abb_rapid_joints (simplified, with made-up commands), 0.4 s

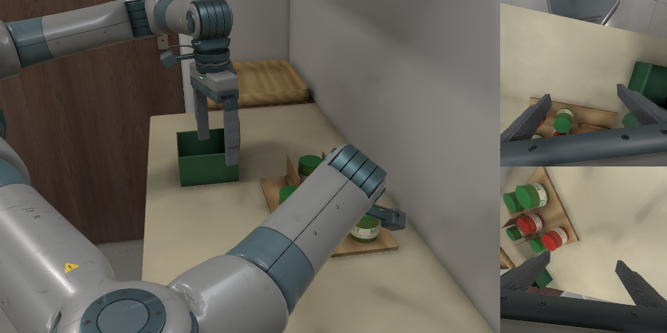R joints 71 79 -71 109 116 -67 74, 526 -369 949, 14 59 -79, -74 -47 -48, 128. L joints 95 8 -82 100 -84 97 -87, 518 -67 1004, 0 0 -100, 0 100 0, 128. Torso joints 664. Base. Camera 144 -929 1455, 41 78 -47, 88 -47 -2
T_ROB_R: MoveAbsJ [70.8,79.4,-71.3,109.0,116.0,-66.7,73.8], v10, fine, tool0;
T_ROB_R: g_MoveTo 128.0;
T_ROB_L: MoveAbsJ [94.7,8.4,-82.4,100.3,-84.0,97.3,-87.4], v10, fine, tool0;
T_ROB_L: g_MoveTo 128.0;
Set_torso [664.4];
Set_base [0.0,0.0,0.0];

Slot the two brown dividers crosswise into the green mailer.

T_ROB_R: MoveAbsJ [83.6,70.7,-84.1,104.6,116.7,-64.4,84.9], v200, fine, tool0;
T_ROB_L: MoveAbsJ [94.7,8.4,-82.4,100.4,-84.0,97.2,-87.3], v10, fine, tool0;
Set_base [0.0,0.1,0.0];
